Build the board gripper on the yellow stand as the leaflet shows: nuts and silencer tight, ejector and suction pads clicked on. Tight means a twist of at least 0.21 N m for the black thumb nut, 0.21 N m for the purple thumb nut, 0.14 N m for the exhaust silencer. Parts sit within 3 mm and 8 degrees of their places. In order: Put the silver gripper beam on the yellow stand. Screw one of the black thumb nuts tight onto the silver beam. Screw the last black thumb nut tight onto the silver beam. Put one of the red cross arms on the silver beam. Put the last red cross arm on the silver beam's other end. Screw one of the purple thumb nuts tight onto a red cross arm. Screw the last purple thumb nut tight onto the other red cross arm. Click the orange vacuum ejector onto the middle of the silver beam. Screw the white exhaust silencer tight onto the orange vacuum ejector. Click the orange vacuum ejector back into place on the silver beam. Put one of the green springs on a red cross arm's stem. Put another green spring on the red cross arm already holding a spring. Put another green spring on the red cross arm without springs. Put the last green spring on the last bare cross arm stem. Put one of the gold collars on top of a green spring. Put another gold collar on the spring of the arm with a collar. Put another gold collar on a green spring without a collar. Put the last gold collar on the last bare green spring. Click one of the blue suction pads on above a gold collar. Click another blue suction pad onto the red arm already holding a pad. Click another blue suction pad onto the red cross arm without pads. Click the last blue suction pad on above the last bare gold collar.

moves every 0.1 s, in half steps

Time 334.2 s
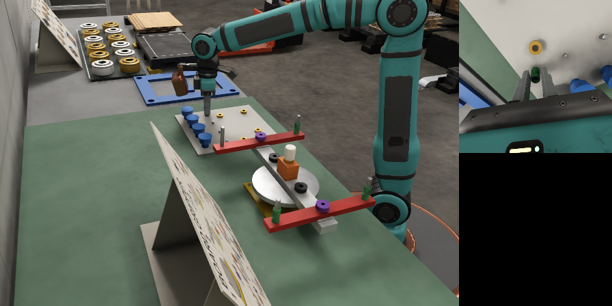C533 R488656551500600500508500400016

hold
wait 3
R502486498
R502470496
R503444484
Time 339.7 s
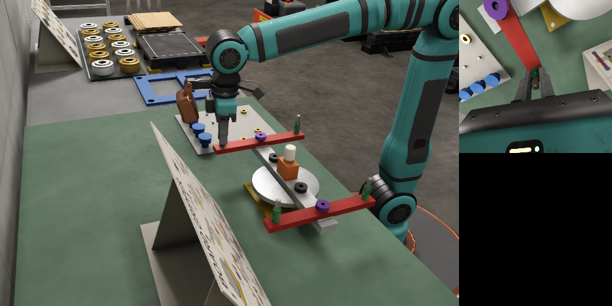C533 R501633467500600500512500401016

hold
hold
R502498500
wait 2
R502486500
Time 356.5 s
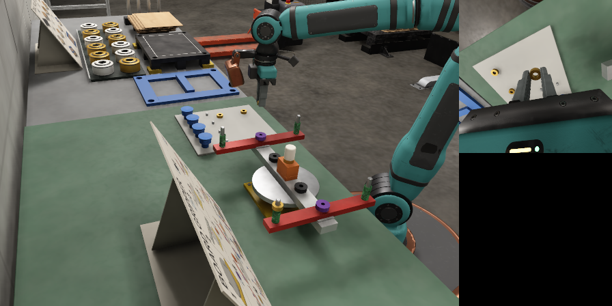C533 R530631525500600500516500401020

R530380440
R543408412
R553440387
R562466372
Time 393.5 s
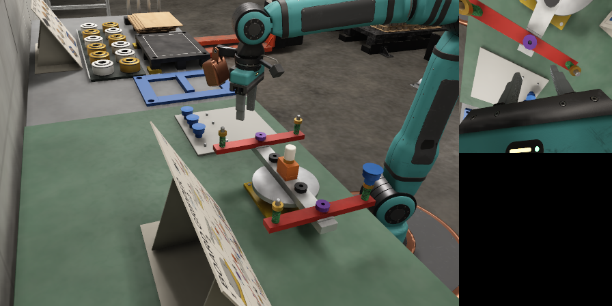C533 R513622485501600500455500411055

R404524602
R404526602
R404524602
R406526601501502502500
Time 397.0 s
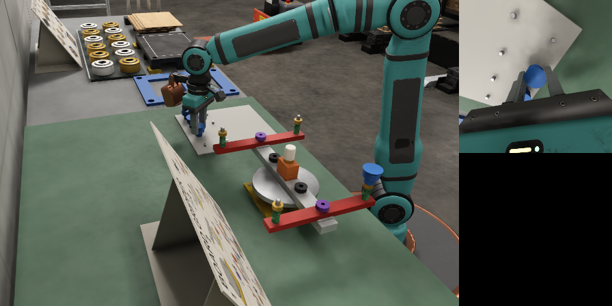C533 R483653516500600500454500411035

R502408499
R502382499
R505366497
R510360484
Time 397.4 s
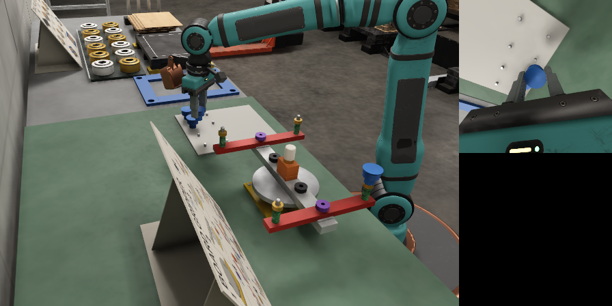C533 R483640516500600500454500411035

R517366467
R526386437
R536412409
R545442387
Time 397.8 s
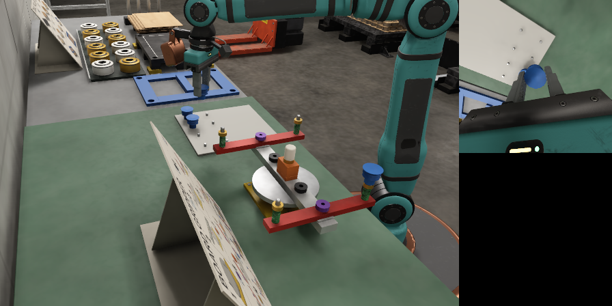C533 R486618508500600500454500411035

R549466373
R553482367
R554490364
R554492364
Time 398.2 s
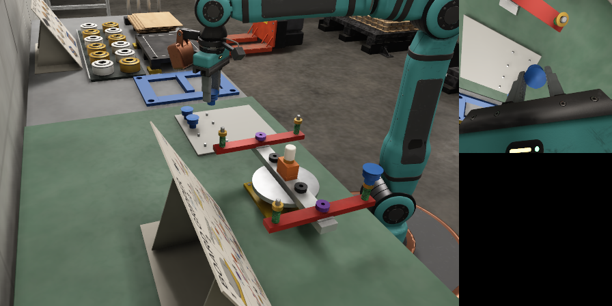C533 R492614490500600501454501411035

R554492364
R554494364
R554494364
R554494364
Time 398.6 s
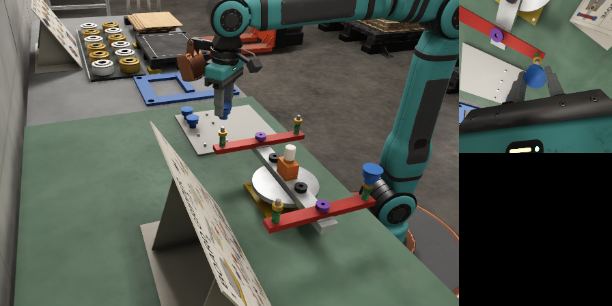C533 R501613466500600501454501411035

R554494364
R554494364
R554492364
R554492364
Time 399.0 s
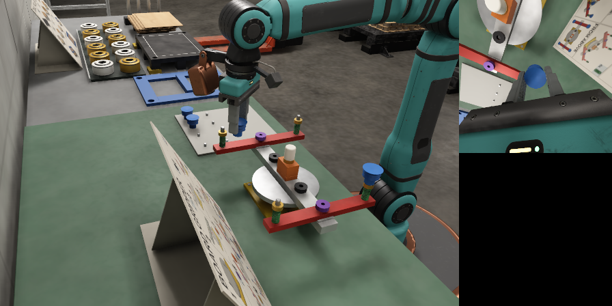C533 R510612444500600501454501411035

R554492364
R552494365
R552494365
R552494365
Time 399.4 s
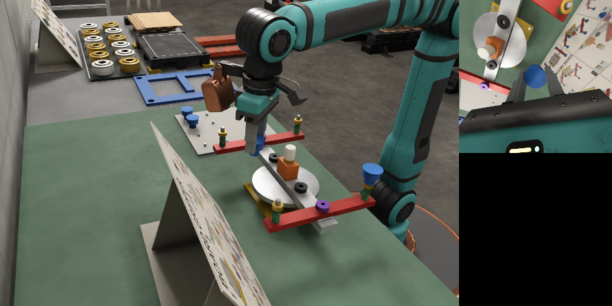C533 R518611423500600501454501411035

R552496365
R549504376
R543518392
R530528426
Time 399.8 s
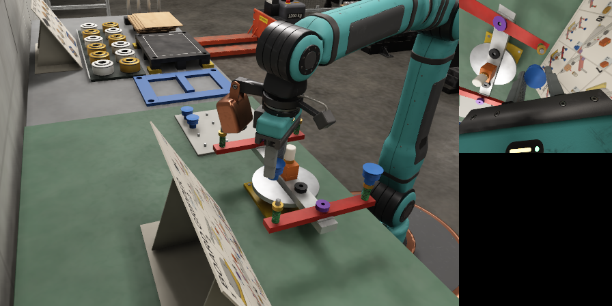C533 R526612402500600501454501411035

R516532460
R506524486
hold
hold
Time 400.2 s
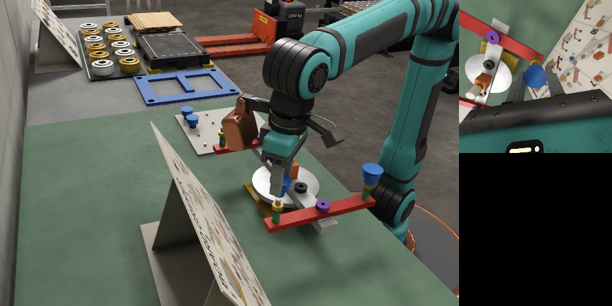C533 R527616397500600500454500411036

R501500502500502500504
hold
hold
hold
R501498502500500500490
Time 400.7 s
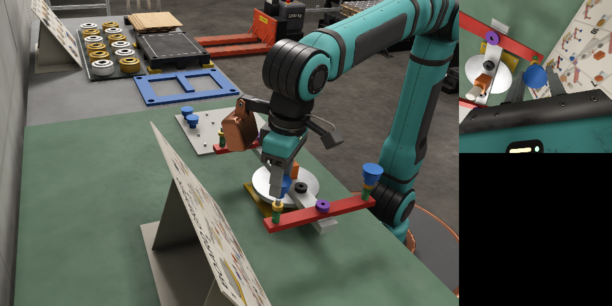C533 R527616397500600500453500412039

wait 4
R502498504
hold
hold
R502502504
R502506504
R502514504
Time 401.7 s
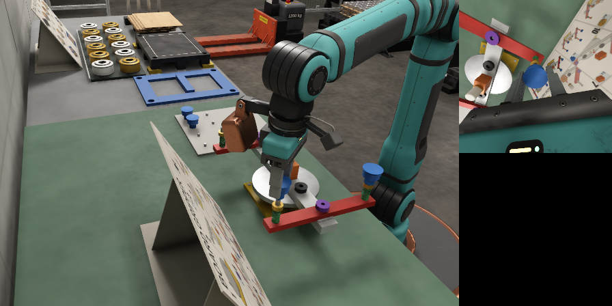C533 R528617398500600500453500412039

R502518504
R502518504
R504514503
hold
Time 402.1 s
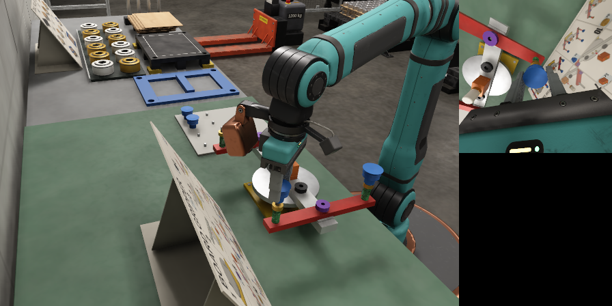C533 R528619398500600500453500412039

hold
R502504504
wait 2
R502506504
R502512504
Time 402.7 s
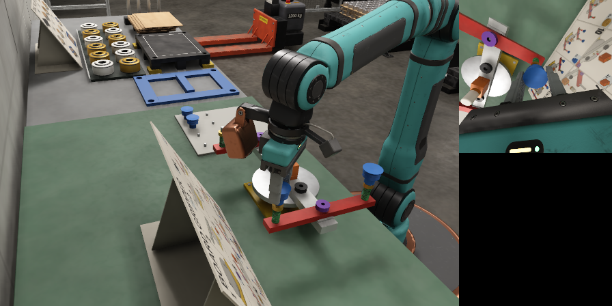C533 R528620398500600500453500412039

R502518504
R502518504
hold
hold
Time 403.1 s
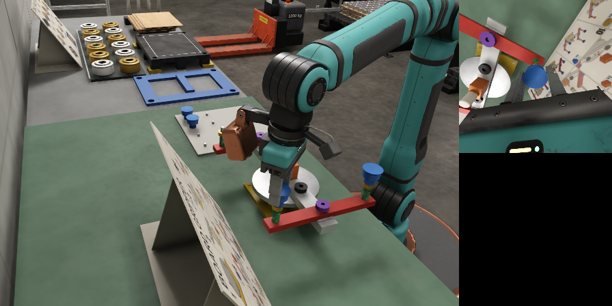C533 R528622398500600499453499412039

R502508504
R502502504
R502494504
R502490504
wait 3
R502490504500500500515
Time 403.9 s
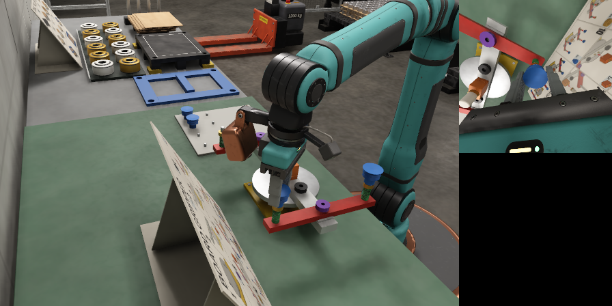C533 R528622397500600500453500412039

hold
R502490504
hold
hold
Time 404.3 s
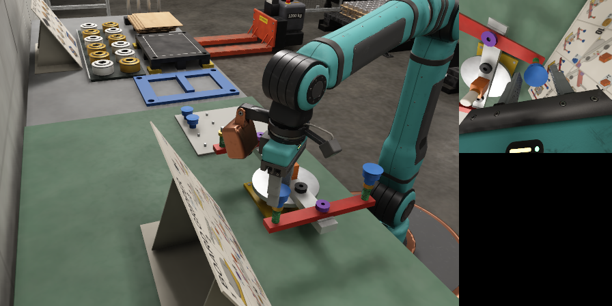C533 R528621398500600500453500412054

hold
R501484502
R500468504
R498438513
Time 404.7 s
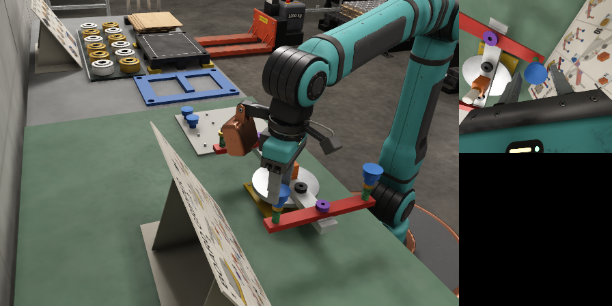C533 R528618398500600500453500412054

R493418529
R480418560
R468438594
R456470618
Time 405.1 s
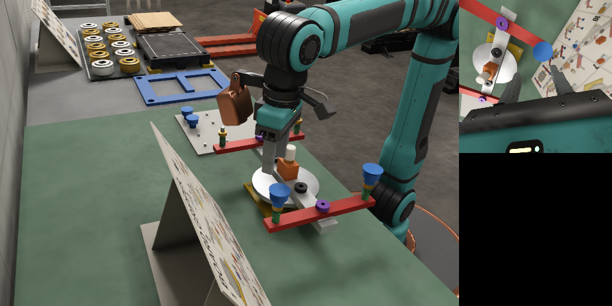C533 R524607408500600499453500412054

R453498631
R451516634
R450524637
R450524637
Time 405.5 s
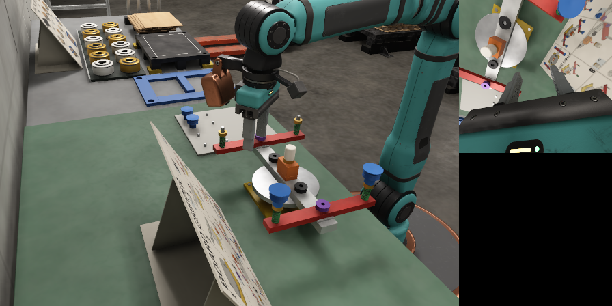C533 R516609429500600499453499412054

R450526637503498501500
R450526637
R450526637
R451526636
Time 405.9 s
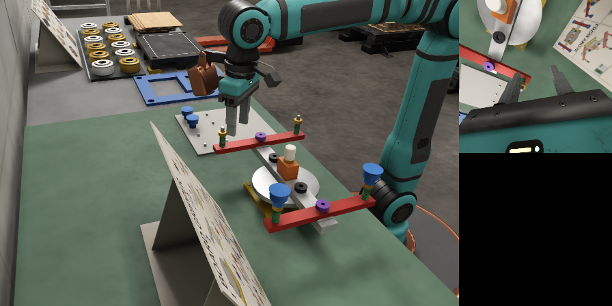C533 R508613450501600499454500411054

R451526636
R451526636
R451528636
R451528636
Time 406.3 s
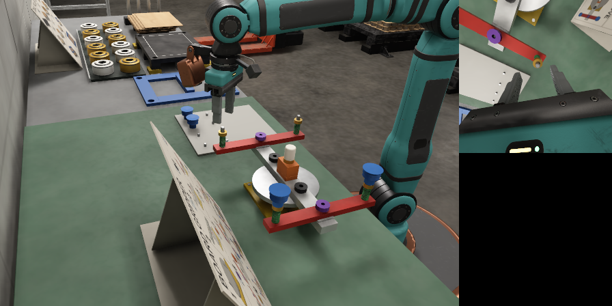C533 R501617469500600499454500411054

R451528637
R450526638
R449526637
R449526637
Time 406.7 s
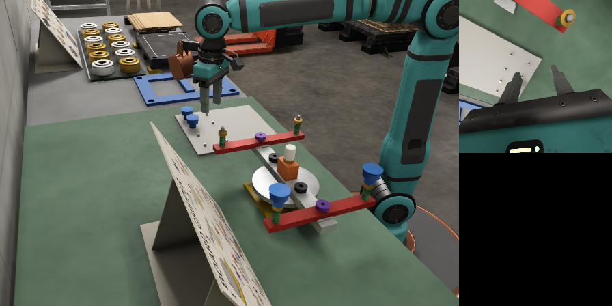C533 R492621491500600499454500411054

R451528636
R451526636
R452528633
R452536630
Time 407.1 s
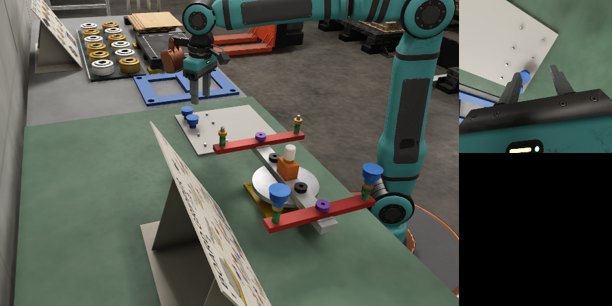C533 R483626515500600499454500411054

R456550619
R465570594
R476586566
R488580538
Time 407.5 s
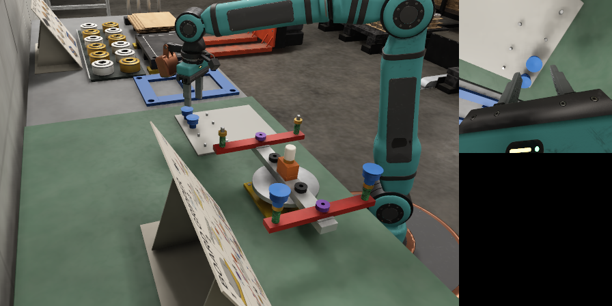C533 R477638530500600499454500411054

R496562518
R501536506
hold
hold
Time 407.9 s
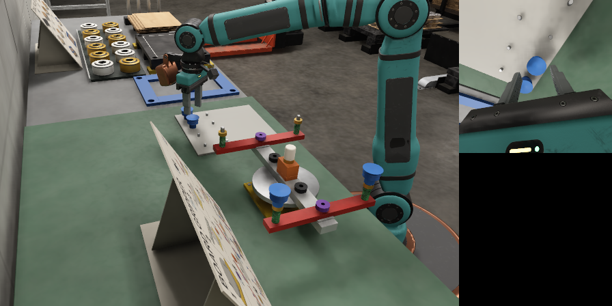C533 R477644531500600500454500411054

hold
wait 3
R503498496
hold
hold
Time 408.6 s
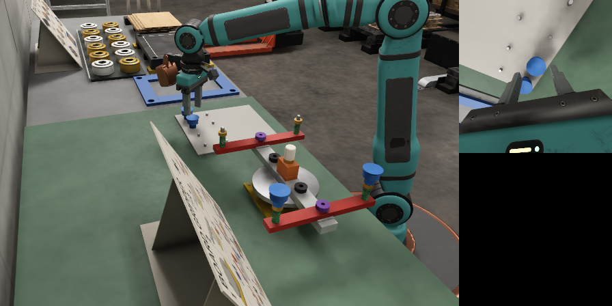C533 R477644531500600500454500411054

hold
hold
R504506498
R503516496
R503536496
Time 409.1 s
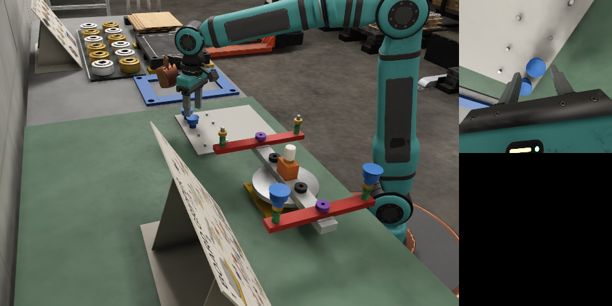C533 R477646531500600500454500411054

R501550497
R502550499
R502540499
hold
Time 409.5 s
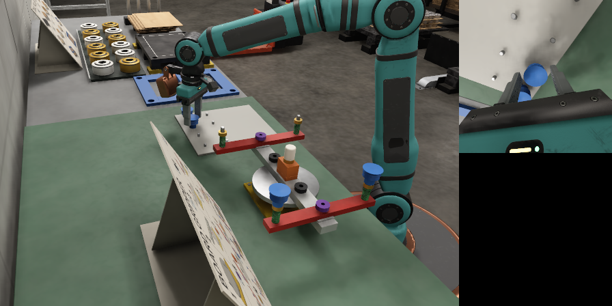C533 R477654531500600500454500411054

hold
hold
hold
R502498499500500500475
hold
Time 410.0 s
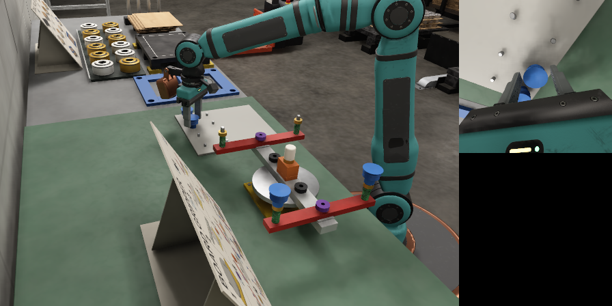C533 R477655531500600500454500411053

hold
hold
hold
hold
R504486498
